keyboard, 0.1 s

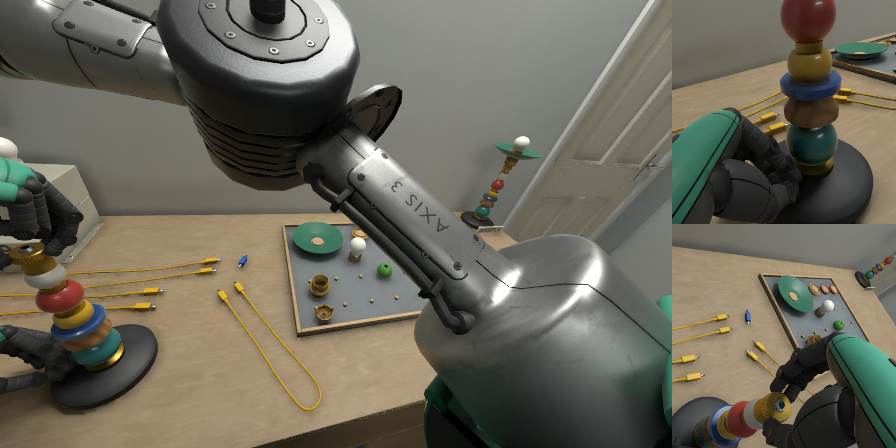R -309 218 203, 1 100 0, 60 -1 80, 21, tips 15 28 124, 23 65 125, 6 64 125, -10 43 56, -22 41 51. L -348 432 174, 58 79 22, -1 28 -96, 0, tips 14 -42 123, 21 -52 126, 4 -52 125, -12 -49 120, -28 -53 109. Base. Head -41 24. Camera 473, 8 55 83, 99 -15 0

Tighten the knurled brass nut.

R> w1 q2 x15 thumb -1 -3 1 index 1 1 1 middle 0 2 0
